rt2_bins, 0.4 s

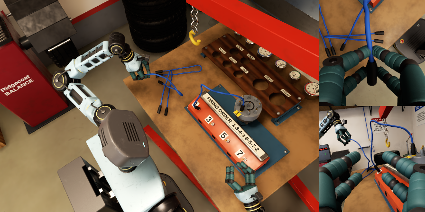R 389 -184 203, 23 92 31, 97 -19 -17, 30, tips 18 -23 131, 19 23 131, -19 23 131, -19 -23 131. L 318 358 303, 27 -20 -94, -72 -69 -6, 0, tips 18 6 131, 19 -6 131, -19 -12 130, -19 12 131. Base. Camera 81 -326 1215, 19 48 -86, 83 -55 -12

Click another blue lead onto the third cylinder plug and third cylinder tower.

0 126 137 125 123 131 122 186 128 128 128 128 128 128 128 128 128 128 128 128 111 86 187 109 103 90 255 128 128 128 128 128 128 128 128 128 128 128 128 128 128 128
